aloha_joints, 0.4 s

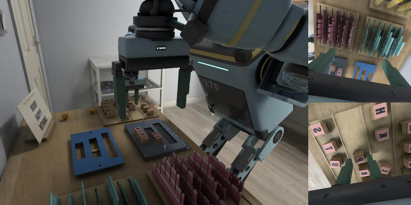R joints 143 50 -116 122 -84 75 -17, 438 -226 39, -1 -1 -100, 100 -9 -1, 34. L joints 141 37 -86 69 99 -111 121, 596 294 255, 0 1 -100, 100 -5 0, 110. Torso joints 332. Base. Camera 752 587 398, -44 -82 -38, -89 46 3
[2.470, 0.649, -1.494, 1.212, 1.725, -1.931, 2.119, 1.00, 2.490, 0.869, -2.028, 2.125, -1.462, 1.312, -0.294, 0.31, 0.332, 0.000, 0.000, 0.000]

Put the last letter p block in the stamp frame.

[2.474, 0.648, -1.493, 1.209, 1.725, -1.934, 2.118, 1.00, 2.484, 0.861, -2.061, 2.126, -1.485, 1.279, -0.287, 0.31, 0.330, 0.000, 0.000, 0.000]
